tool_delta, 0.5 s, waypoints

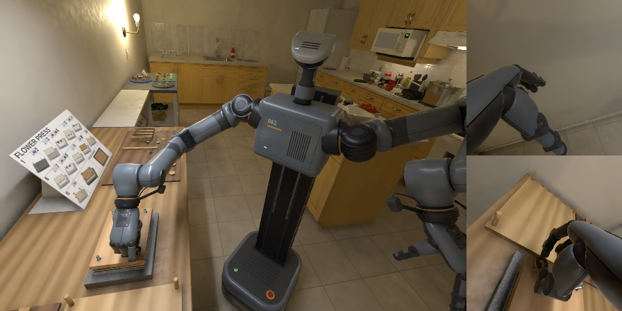R -241 591 390, 0 100 0, 7 0 -100, 9, tips 17 28 108, 25 61 109, 6 45 66, -13 42 58. L 444 432 251, 0 100 1, -42 -1 91, 96, tips 17 13 122, 29 -106 123, 6 -107 125, -18 -107 121. Camera 1548, 4 53 85, 100 -8 0

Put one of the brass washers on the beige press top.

R500500513499500501497t500501499i500496497m500500500r500500500 L500500500
